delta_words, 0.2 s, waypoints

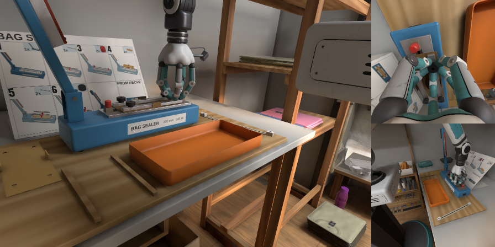R -24 151 683, 0 100 -1, -40 -1 -92, 19, tips 0 -18 145, 17 -4 145, 9 15 146, -10 13 145, -17 -6 146. Base. Camera 264, 2 33 94, 100 -6 0

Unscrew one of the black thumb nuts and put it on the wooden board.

R right 2 up 1 ccw 27 close 14t500501499i498500499m499498499r501498499l502501499 B500500500
